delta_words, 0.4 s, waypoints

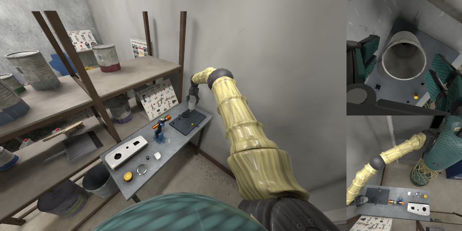R 193 671 964, 0 100 0, 85 0 -53, 84. Base. Head -19 42. Camera 800, 0 67 74, 100 0 0

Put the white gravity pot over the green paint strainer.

R left 1 down 20 tipaway 0 B500500500
